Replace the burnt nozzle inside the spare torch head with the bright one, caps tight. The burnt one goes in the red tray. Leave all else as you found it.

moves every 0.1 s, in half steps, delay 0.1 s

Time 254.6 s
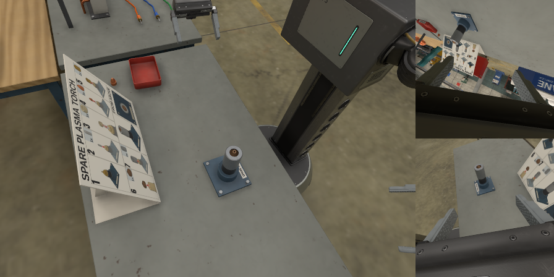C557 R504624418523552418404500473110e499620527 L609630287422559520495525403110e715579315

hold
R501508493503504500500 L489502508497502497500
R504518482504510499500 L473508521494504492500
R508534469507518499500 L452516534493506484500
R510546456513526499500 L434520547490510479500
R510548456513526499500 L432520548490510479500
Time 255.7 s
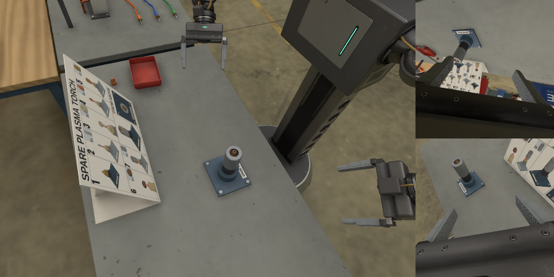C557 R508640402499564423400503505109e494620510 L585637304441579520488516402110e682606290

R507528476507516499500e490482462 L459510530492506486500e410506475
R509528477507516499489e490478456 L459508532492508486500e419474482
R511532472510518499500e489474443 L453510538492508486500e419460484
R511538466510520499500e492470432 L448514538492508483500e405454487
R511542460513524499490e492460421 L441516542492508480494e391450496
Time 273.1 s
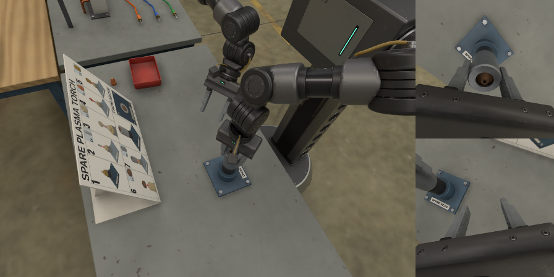C557 R516666380468580449415500553058e497596458 L531667341500600500416500554051e582566323

L503500500500500500490
L501500501500500500490
hold
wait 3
L503500500500454500500
L503500500500408500500
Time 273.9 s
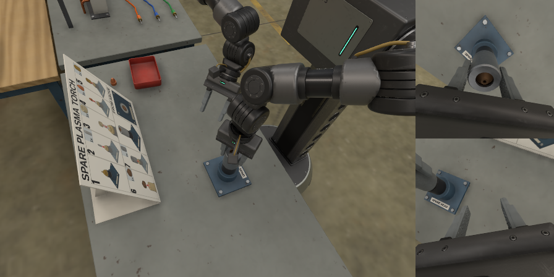C557 R515666380468580449415500553058e497596458 L531667341500600500410500543051e582566322

L501500501500388500500
L501500501500386500500
L501500501500388500500
L500500500500388500500
L500500500500390500500
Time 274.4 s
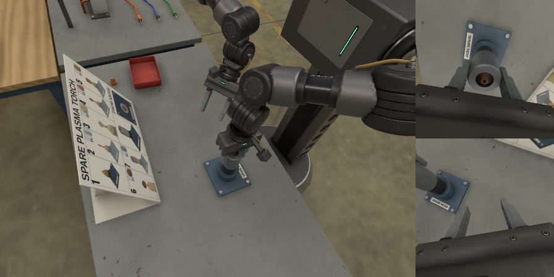C557 R516666380468580449415500553058e497596458 L531667341500600500418500443051e583573318

L500500500500390500500e500518492
L500500500500388500500
L500500500500388500500
L500500500500390500500e500506497
L499500499500390500500e500500500
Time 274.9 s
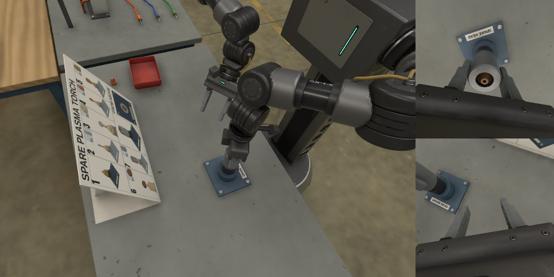C557 R516666380468580449415500553058e497596458 L531667342500600500507500400051e583577316

L499500499500388500500e501500499
L499500499500388500500e501494501
L499500499500390500500
L500500497500390500500e500500500
L500500497500388500500e500498500
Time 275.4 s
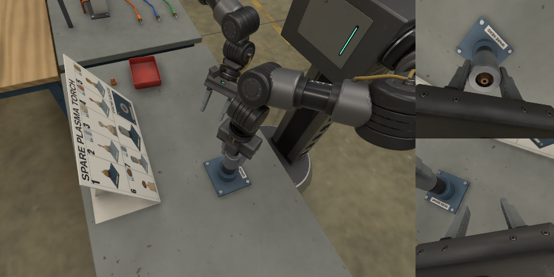C557 R516666380468580449415500553058e497596458 L531667342500600500589500455051e583577316

L500500497500388500500e501494501
L500500497500390500500e500500500
L500500497500388500500e501502499
L500500497500390500500e501494501
L500500497500390500500
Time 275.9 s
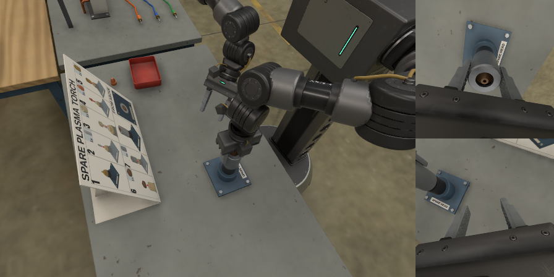C557 R516666380468580449415500553058e497596458 L531667342500600500583500555051e583577316

L501500499500390500500e500498500
L503500497500388500500
L503500497500388500500e501500499
L503500497500388500500e500494503
L501500499500388500500
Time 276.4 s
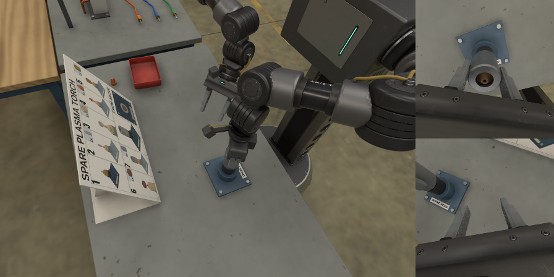C557 R515666380468580449415500553058e497596458 L531667342500600500495500600051e583577316

L501500499500396500510
L503500500500434500509
L503500500500476500500
hold
L500498500500508500500
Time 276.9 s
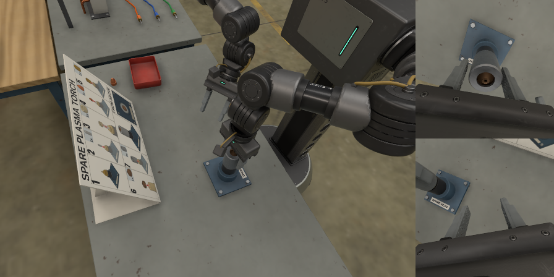C557 R516666380468580449415500553058e497596458 L531667341500600500447500585060e583579315

L500500500500546500500e499484507
L499500501500586500500
L501500501500604500500
L501498501500608500500
L500500500500606500500e499476513
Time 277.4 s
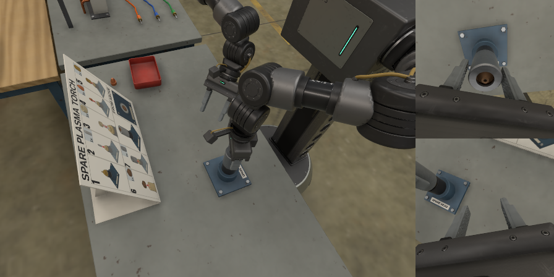C557 R516666380468580449415500553058e497596458 L531667341500600500517500599060e583575316

L499500499500608500500
L500498500500606500500
L500498500500608500500
L500500500500608500500e499476516
L501500501500608500500
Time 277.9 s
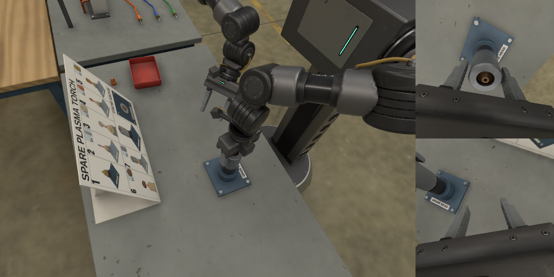C557 R516666380468580449415500553058e497596458 L531667341500600500588500547060e583571319

L500498500499606501500e500494503
L500498500500606500500
L500500500500608500500e500502497
L500500500500606500500
L500500500500606500500e500504497
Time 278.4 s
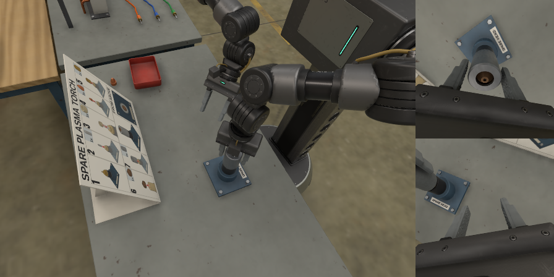C557 R516666380468580449415500553058e497596458 L531667341500600500582500443060e582568321

L500500500500608500500
L501500501500608500500e501506496
L501500501500608500500
L501500499500608500500e501500499
L500500500500598500500
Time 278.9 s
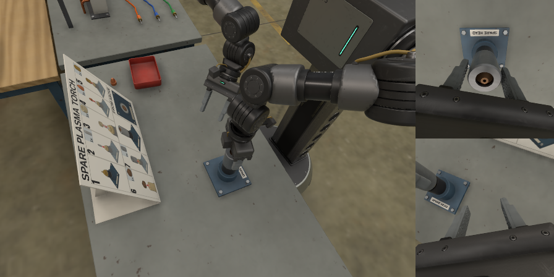C557 R516666380468580449415500553058e497596458 L531667341500600500496500400060e582568321

L500500500500564500500
hold
hold
L500500500500500500460
L500500500500500500460
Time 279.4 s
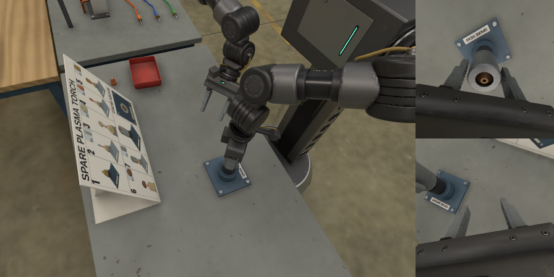C557 R516666380468580449415500553058e497596458 L531667341500600500468500405060e582568321

L500500500500500500460
L500498500500498500460
L500498500500498500490
L500498500500500500490
L500498500500500500490
hold
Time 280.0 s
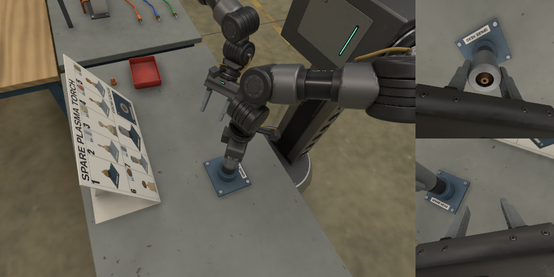C557 R516666380468580449415500553058e497596458 L531667342500600500468500405051e582568321

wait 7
L500496500500454500500
L500496500500408500500
L500496500500390500500
L501496499500390500500
L500496497500390500500
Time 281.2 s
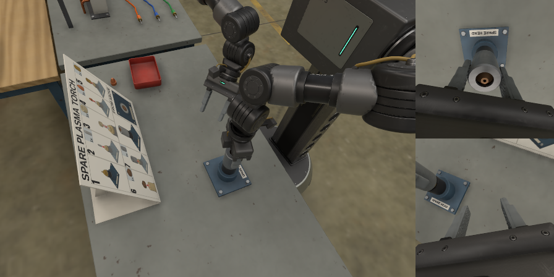C557 R516666380468580449415500553058e497596458 L531667342500600500531500405051e583572318

L500496497500388500500
L500496497500390500500
L500496497500390500500e501508496
L500496497500390500500e500494503
L500496497500390500500
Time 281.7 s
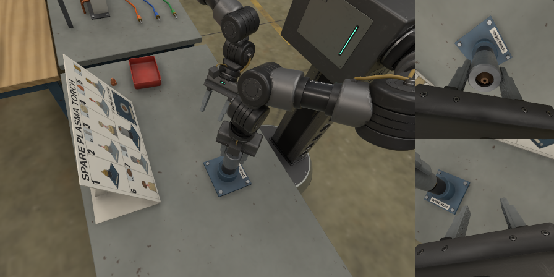C557 R516666380468580449415500553058e497596458 L531667342500600500598500479051e583576316

L501496499500388500500e500500500
L501496499500388500500e500494503
L501496499500388500500
L501496499500390500500e499498501
L501496499500390500500
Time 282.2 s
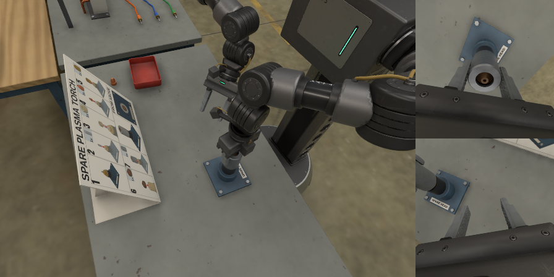C557 R515666380468580449415500553058e497596458 L531667342500600500575500567051e583577316

L501496499500388500500e499492504
L501496499500390500500e500492503
L501496499500396500500
L501494499500420500500
L501494499500446500500
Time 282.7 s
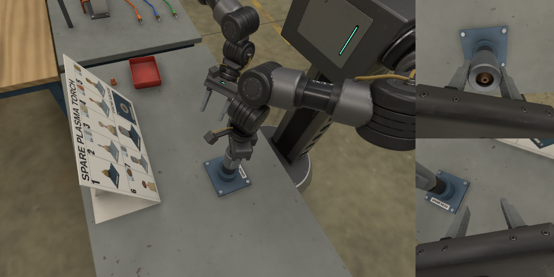C557 R516666380468580449415500553058e497596458 L531666341500600500475500597051e583578315

L501490501500460500500e501486504
L501488501501466499500e501474510
L501490501500480500500
hold
hold
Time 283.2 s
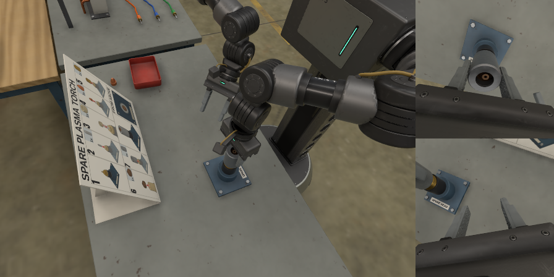C557 R516666380468580449415500553058e497596458 L531664341500600500448500585051e583575316

hold
hold
hold
hold
hold
L499480501
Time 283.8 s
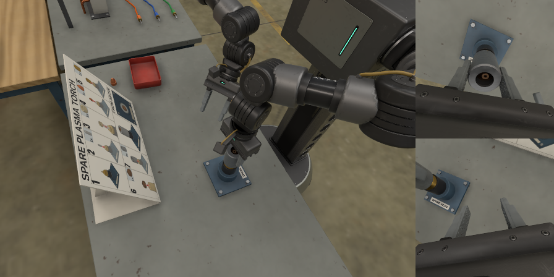C557 R516666380468580449415500553058e497596458 L531664341500600500448500585051e584575316

L499456501
L499432501
L501418499e516432521
L501418490500506500500e520426523
L503430477499512499500
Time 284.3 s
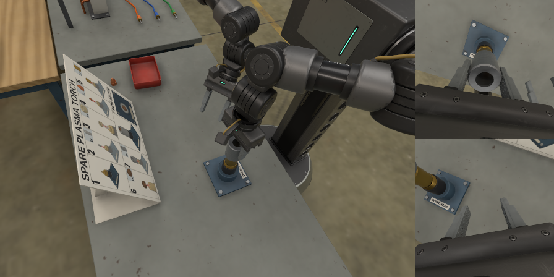C557 R516666380468580449415500553058e497596458 L531651341499600500448500585051e586566318

L503460455501522499500
L500488435501532499500
L501502425500538500500
L501508425499538501500
L503526429499536501500
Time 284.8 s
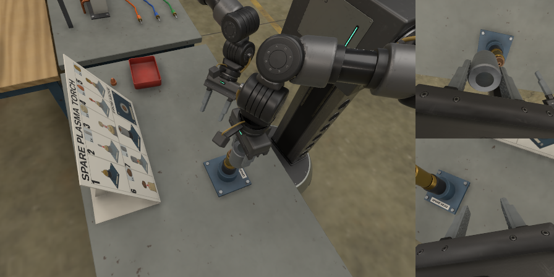C557 R515666380468580449415500553058e497596458 L531642326500600501473499596051e592559316

L503546432499538499500
L503568435499534499500
L500582441499530501500
L501592445499528501500e496570470
R503498497 L503592452500526500500e496574473
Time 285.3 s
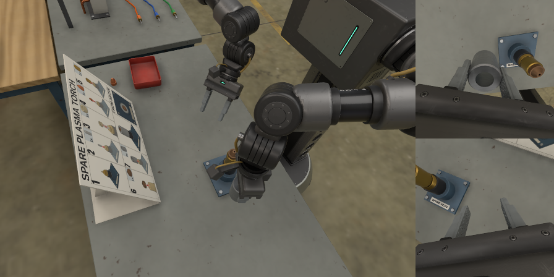C557 R515666380468580449415500553058e497596458 L532659308500600500504500600051e591572310

R508492480500496500500e507480484 L503590458500524500500e494576477
R516484462500492500500e516466470 L500588463499520501500e493574482
R524478439499490501500e523470455 L500578477499512501500
R533470419497488503500 L501566490
R537466412496486501500 L501546499
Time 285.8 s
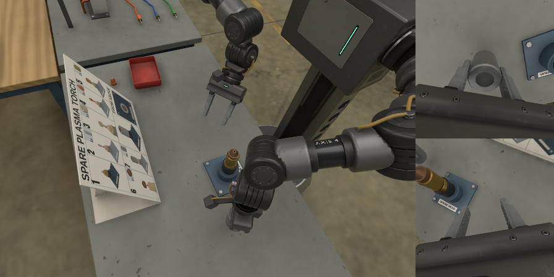C557 R520663369471579447412500548058e502590449 L532682299500600500522500598051e589589307

R538464411497486500500 L501530501
R535466414497486500500 L499514501
R534468418496486501500 L499504501500500500516
R527474434497488503500 L501500501
R520482455499492501500
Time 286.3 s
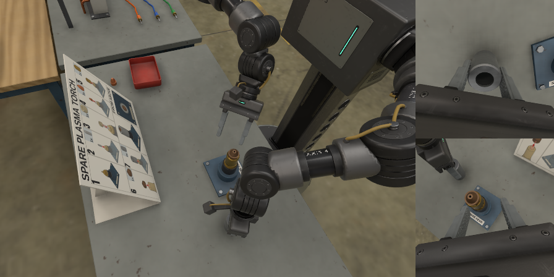C557 R529654346477578441407500536058e511588435 L532688299500600500522500598051e588592307

R511488477
R503496494
hold
hold
hold
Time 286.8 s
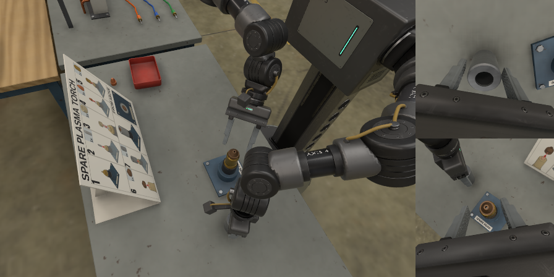C557 R531652342478577441406500534058e513587433 L533688299500600500522500598067e588592307

hold
R499516496500500500496 L500476500
R497532492500500500491 L500452500
R497536492 L500428500
R497530492 L500418500
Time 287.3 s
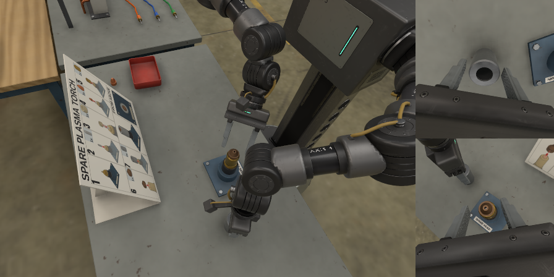C557 R531657341479578441406500534049e513591432 L533682299500600500522500598067e590587307

R499520496 L499424501
L500444503e507460507
L501470501
hold
hold
